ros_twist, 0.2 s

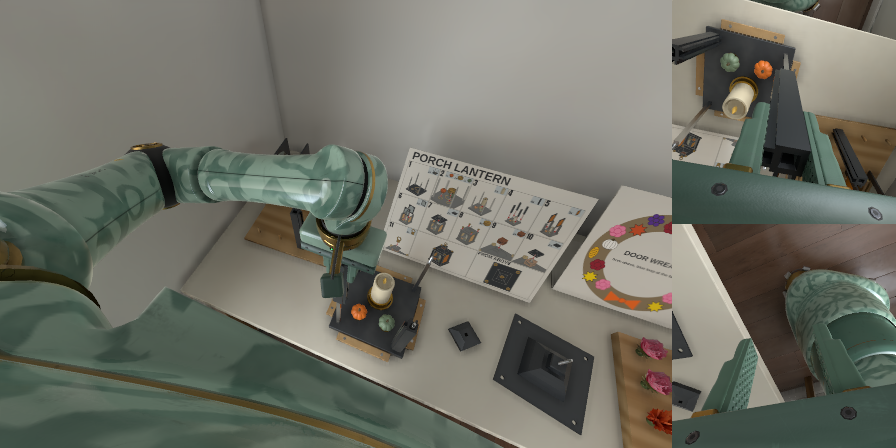R 123 -313 160, 1 -1 -100, -99 12 -1, 48. L 291 106 311, -1 0 -100, -2 100 0, 26. Base. Head 24 55. Camera 92 29 755, 52 23 -82, 40 -92 0

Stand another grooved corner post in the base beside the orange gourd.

right_twist: {linear: {x: 0.000, y: 0.000, z: 0.000}, angular: {x: 0.00, y: 0.00, z: 0.00}}
right_gripper: {position: 0.048}
left_twist: {linear: {x: -0.003, y: -0.003, z: -0.020}, angular: {x: 0.00, y: 0.00, z: 0.00}}
left_gripper: {position: 0.013}
cmd_vel: {linear: {x: 0.000, y: 0.000}, angular: {z: 0.00}}
head: {pan: 0.00, tilt: 0.00}
